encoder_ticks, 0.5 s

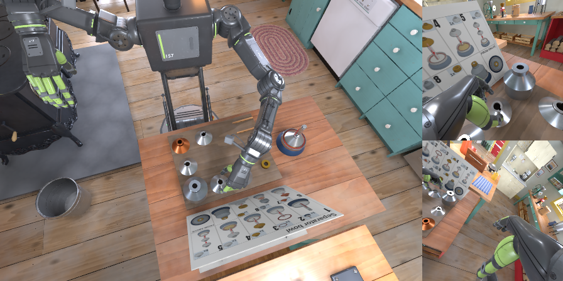R joints 8 120 31 111 -66 79 -146, 369 -326 382, 0 0 -100, 100 0 0, 96, tips 15 -12 123, 21 106 124, 4 106 125, -13 107 122, -28 104 102. L joints 67 26 -58 66 77 -57 18, 637 73 64, -14 -43 -89, -94 33 -1, 32, tips 15 -14 124, 15 -79 125, 6 -44 74, -10 -40 66, -22 -39 59. Torso joints 399. Base. Camera 825 -18 827, -43 10 -90, 19 98 1
2133,3415,2402,3313,1295,2948,392,96,15,-12,123,21,106,124,4,106,125,-13,107,122,-28,104,102,2806,2345,1387,2803,2928,1404,2256,32,15,-14,124,15,-79,125,6,-44,74,-10,-40,66,-22,-39,59,399,0,0,2048

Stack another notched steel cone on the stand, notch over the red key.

2133,3415,2402,3313,1295,2948,391,96,15,-12,123,21,106,124,4,106,125,-13,107,122,-28,104,102,2795,2343,1385,2800,2922,1415,2250,24,15,-19,124,15,-74,125,6,-44,74,-10,-40,66,-21,-39,59,399,0,0,2048
